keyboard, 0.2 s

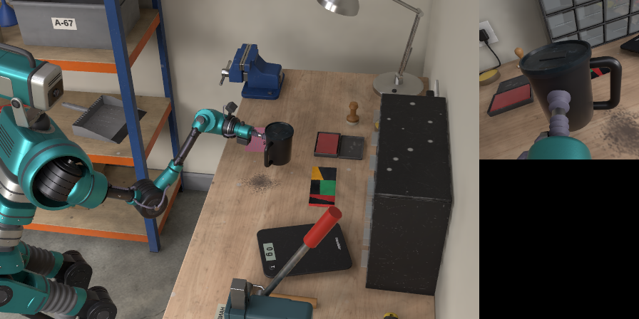R 23 1152 1583, 91 8 -40, -40 1 -91, 0. Camera 2134, -3 61 79, 100 5 0

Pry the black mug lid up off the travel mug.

> r3
